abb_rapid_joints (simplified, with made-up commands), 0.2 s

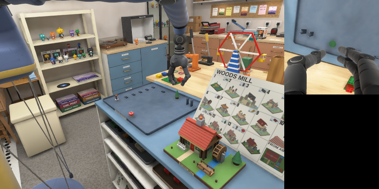R joints 87 47 -107 79 -71 1 27, 853 -455 119, -1 0 -100, -9 100 0, 33, tips 0 -28 176, 15 27 178, -15 27 178. Torso joints 853. Camera -47 -1036 544, 63 64 -43, 69 -72 -7
MoveAbsJ [87.2,47.0,-106.7,78.9,-71.3,1.1,27.4], v10, fine, tool0;
g_MoveTo 32.5;
Set_thumb [0.0,-27.8,176.1];
Set_index [15.2,27.2,177.7];
Set_middle [-15.2,27.2,178.1];
Set_torso [852.5];

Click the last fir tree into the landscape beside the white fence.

MoveAbsJ [86.8,47.2,-106.7,79.1,-70.7,0.7,27.4], v30, fine, tool0;
g_MoveTo 33.0;
Set_thumb [0.0,-29.3,176.1];
Set_index [15.2,28.2,177.8];
Set_middle [-15.2,27.4,178.1];
